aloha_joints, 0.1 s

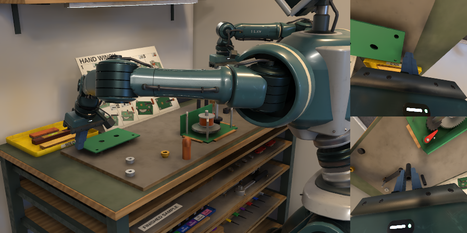R joints 104 53 -98 100 -82 92 -112, 470 -262 149, 0 -1 -100, 37 93 -1, 14. L joints 98 49 -112 81 -96 57 -145, 604 325 50, 37 1 -93, 1 100 2, 0. Torso joints 343. Base. Camera -303 941 490, 61 -72 -32, -76 -65 0
[1.703, 0.853, -1.955, 1.412, -1.670, 0.994, -2.531, 0.00, 1.815, 0.919, -1.712, 1.739, -1.425, 1.605, -1.946, 0.13, 0.343, 0.000, 0.000, 0.000]

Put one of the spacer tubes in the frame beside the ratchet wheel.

[1.702, 0.853, -1.956, 1.412, -1.671, 0.993, -2.531, 0.00, 1.833, 0.905, -1.670, 1.929, -1.380, 1.628, -1.801, 0.00, 0.344, 0.000, 0.000, 0.000]
